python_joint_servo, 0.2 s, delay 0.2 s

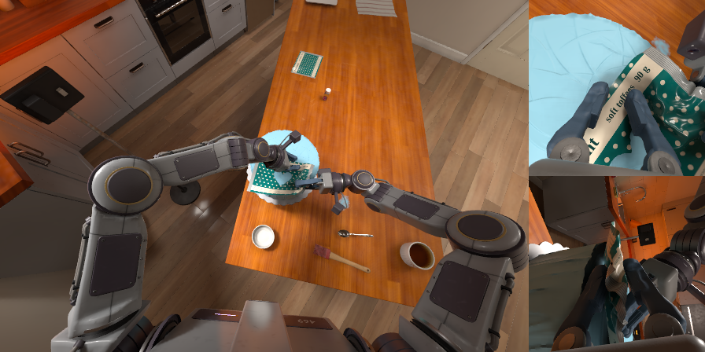R joints 100 41 30 91 -50 -46 3, 393 -93 210, -8 99 -12, -1 12 99, 12. L joints 112 5 47 81 4 -18 112, 475 -79 196, 19 -68 -71, -96 -27 0, 17. Torso joints 609. Base. Camera 216 4 727, 36 2 -93, 6 -100 0
right.servo_j([1.748, 0.715, 0.522, 1.592, -0.881, -0.795, 0.048])
right.gripper.move(0.012)
left.servo_j([1.953, 0.087, 0.814, 1.406, 0.069, -0.313, 1.951])
left.gripper.move(0.017)
torso.move(0.609)
base.move(0.000, 0.000, 0.000)

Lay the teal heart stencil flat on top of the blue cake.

right.servo_j([1.652, 0.699, 0.634, 1.429, -0.934, -0.998, 0.145])
left.servo_j([1.951, 0.086, 0.812, 1.406, 0.070, -0.312, 1.950])
